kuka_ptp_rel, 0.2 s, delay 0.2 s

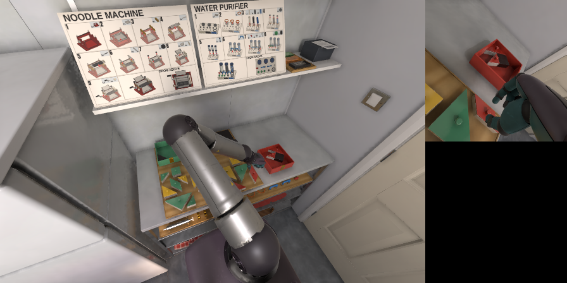R joints -17 67 -51 113 89 9 -12, 434 -266 917, 0 0 -100, 17 -99 0, 12, tips 15 28 125, 16 66 126, 6 44 74, -10 41 65, -22 39 59. Torso joints 812. Base. Camera 17 126 1697, 63 -23 -74, -34 -94 0

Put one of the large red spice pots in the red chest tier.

PTP_REL {A1 -7.96, A2 0.38, A3 1.52, A4 3.85, A5 3.36, A6 -1.08, A7 2.58}
GRIP(11.9)
